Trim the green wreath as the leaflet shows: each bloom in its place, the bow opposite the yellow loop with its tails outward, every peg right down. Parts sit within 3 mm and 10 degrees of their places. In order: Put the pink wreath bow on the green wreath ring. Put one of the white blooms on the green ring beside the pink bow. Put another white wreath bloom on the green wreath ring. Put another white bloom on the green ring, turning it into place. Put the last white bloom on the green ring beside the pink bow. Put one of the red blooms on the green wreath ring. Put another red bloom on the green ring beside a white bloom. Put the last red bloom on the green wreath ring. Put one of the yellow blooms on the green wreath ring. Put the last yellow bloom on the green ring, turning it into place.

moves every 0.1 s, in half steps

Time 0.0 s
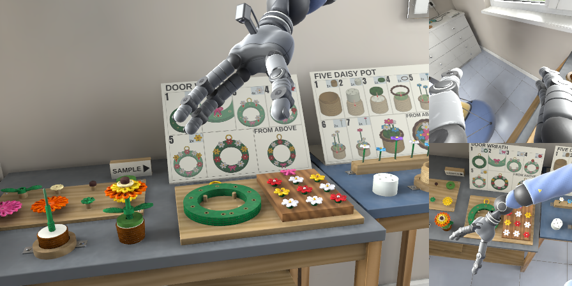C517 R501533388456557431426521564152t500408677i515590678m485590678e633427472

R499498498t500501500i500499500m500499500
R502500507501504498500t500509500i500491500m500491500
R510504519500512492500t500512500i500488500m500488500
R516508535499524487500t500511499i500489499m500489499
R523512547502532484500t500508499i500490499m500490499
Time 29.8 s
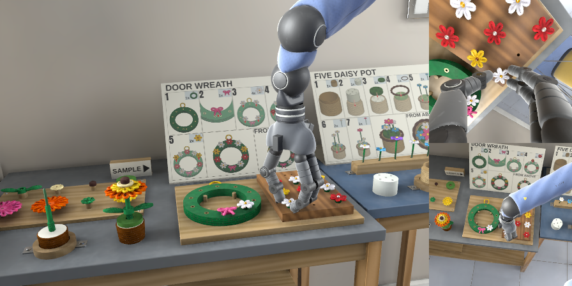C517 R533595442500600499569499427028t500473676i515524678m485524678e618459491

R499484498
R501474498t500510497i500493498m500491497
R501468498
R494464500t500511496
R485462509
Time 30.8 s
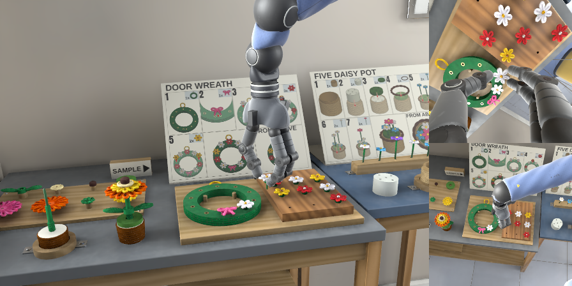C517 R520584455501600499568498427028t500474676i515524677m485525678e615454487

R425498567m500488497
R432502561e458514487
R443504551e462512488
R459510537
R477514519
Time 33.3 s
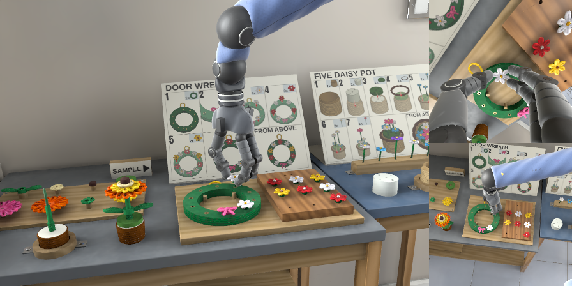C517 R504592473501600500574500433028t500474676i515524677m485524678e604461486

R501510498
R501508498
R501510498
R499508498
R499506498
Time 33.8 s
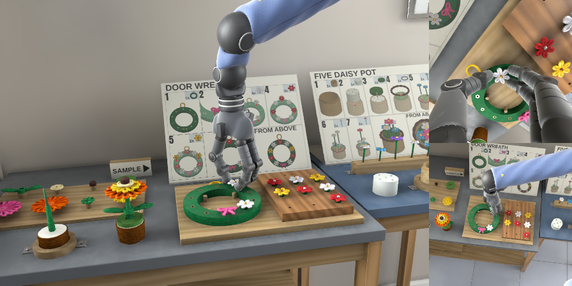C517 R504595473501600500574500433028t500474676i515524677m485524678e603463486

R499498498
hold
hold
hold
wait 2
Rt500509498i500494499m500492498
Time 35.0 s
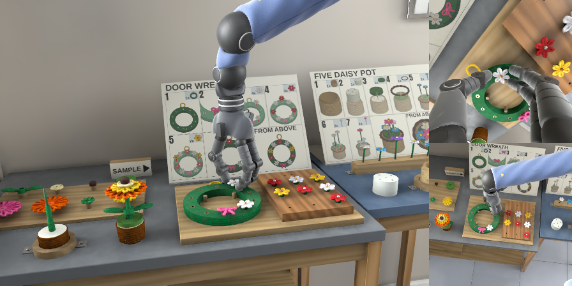C517 R504595473501600500574500433034t500471677i515527678m485527678e604463486

Rt500498500
Rm500502500
R501494498t500499499
R501478496500498500500t500499499
R512464495t500500499i500501500m500502500
R540462488500494500500t500500501m500501500
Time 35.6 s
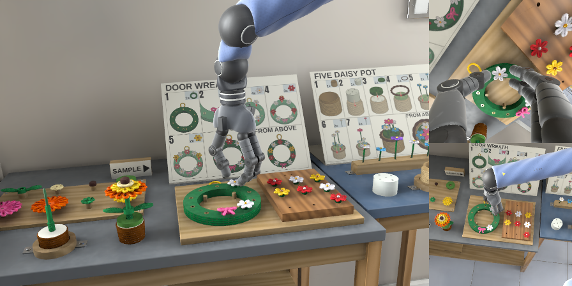C517 R506590473500600500575500434037t500469676i515528678m485530678e605460486

R569470481500490500500t500500501i500502500
R593482477500488500500
R606492474499488498500e581480521
R613498472499488498500e586482520
R611498471499488498500e586486518
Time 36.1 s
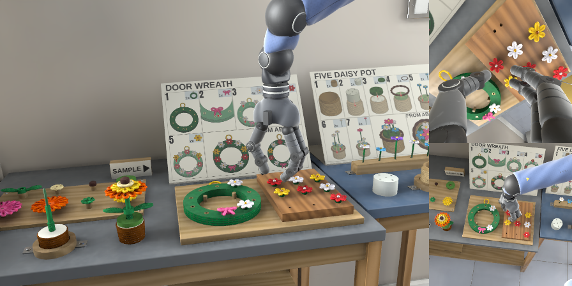C517 R533588467500600500582500443039t500469677i515529678m485530678e626453491

R608498473499488498500e587490516
R606500474499488498500e583492513
R593500477499488498500e576494511
R576504478499490498500e560498509
R549510486499494498500
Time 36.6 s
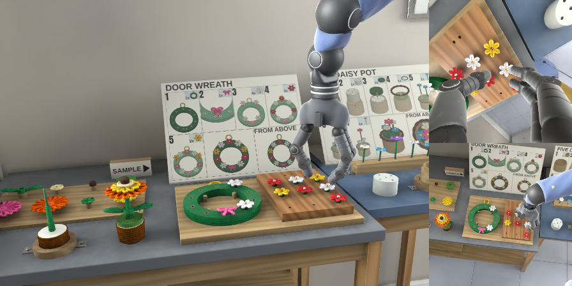C517 R557588461500600500587500451039t500469677i515530678m485530678e646451493

R525514492
R509510496
hold
hold
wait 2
R499500498
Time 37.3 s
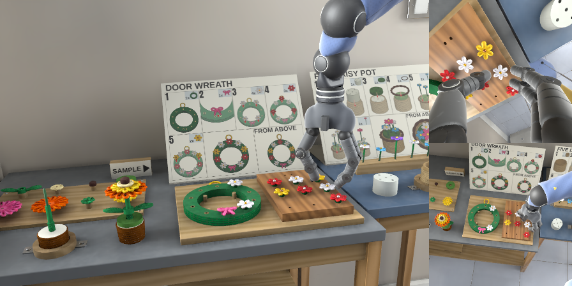C517 R559590461501600500587499452039t500469677i515530678m485530678e648452494

R499504498500498500500
R498508499
R498510499
R499510498
R499510498
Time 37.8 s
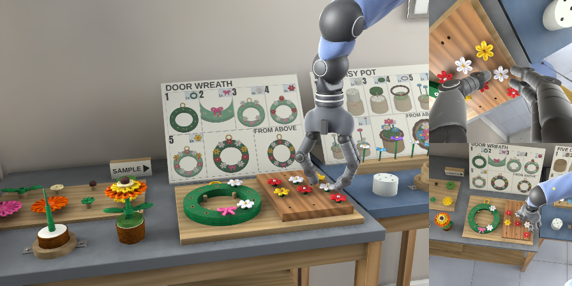C517 R559593461501600499588499452039t500469677i515530678m485530678e647454495

R499508498
R499506498
R501506498
R501506498
R499506498
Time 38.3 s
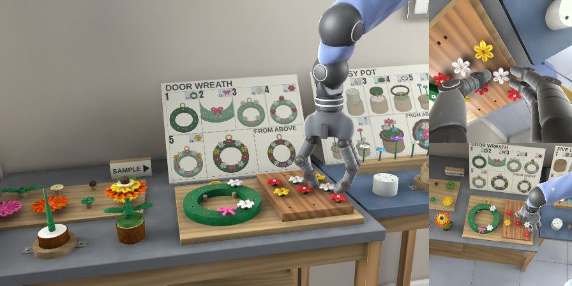C517 R559595461501600500588499452038t500469677i515530678m485530678e647455496

R499498498
Rm500499500
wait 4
Rt500504500i500497500m500496500
Rt500505500i500495500m500494500
Rt500505500
Rt500501500i500495500m500498500
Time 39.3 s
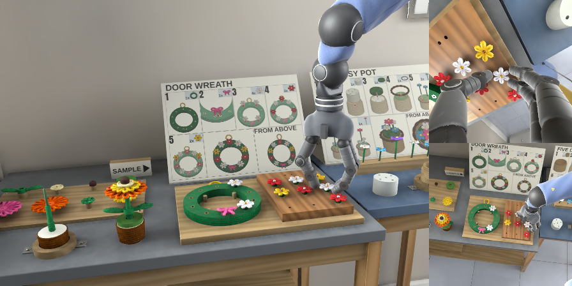C517 R559595461501600500588499452032t500472677i515526678m485526679e647455496

R501498496t500502499i500499500m500498499
Rt500507498i500497499m500495498
R499498498t500512496i500493498m500491497
Rt500515495i500490497m500489497
Rm500489497
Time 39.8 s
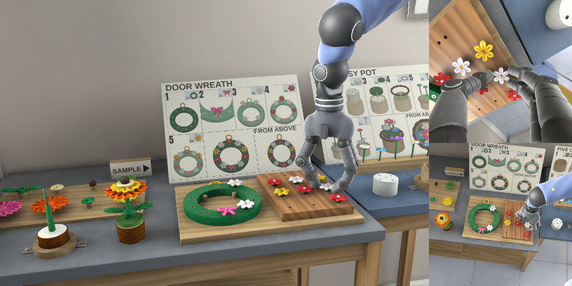C517 R559595461501600499588499452029t500474676i515525678m485525678e647455496

R501490498i500490497m500488497
R501482498
R499472498
R497466497
R488462499502494501500
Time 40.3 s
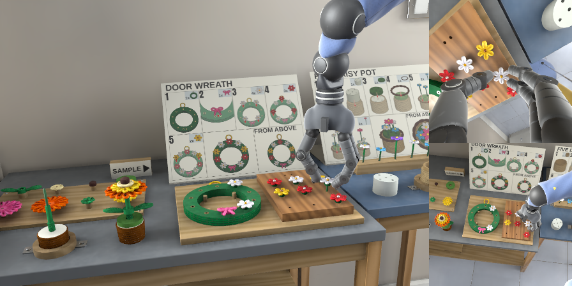C517 R559590461501600500588499452028t500474676i515525678m485525678e648453495

R477464500500486500500
R450472501500478500500e467482485
R424480505500470500500
R407490507500464500500
R401496507500462500500
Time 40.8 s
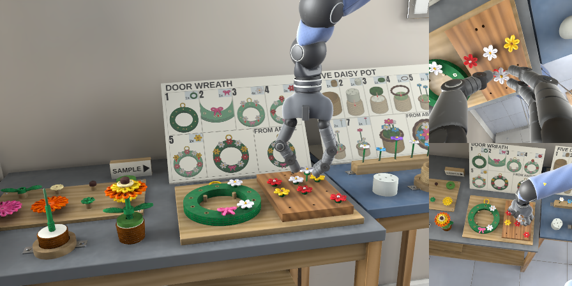C517 R544584462501600499596499473028t500474676i515525678m485525678e637449491

R399498507502460501500e415500478
R399498507501460502500e414500473
R397496506501460502500e416502472
R399498507501462502500e417506470
R399498507501462502500e417506468
